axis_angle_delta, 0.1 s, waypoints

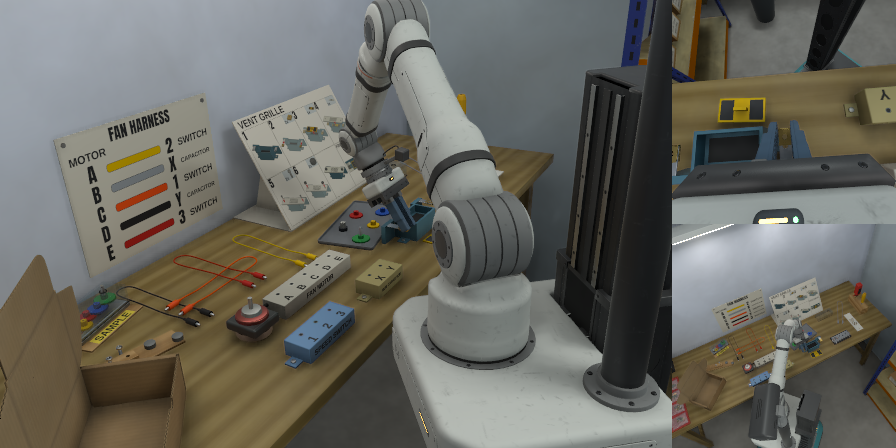R 43 -505 57, -40 35 -84, 66 75 0, 16. Base. Camera 336 719 650, -10 -90 -42, -99 14 -6

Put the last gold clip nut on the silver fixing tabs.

position: 0.3 -0.3 0.0; gripper: 0.0
base: 0.0 0.0 0.0
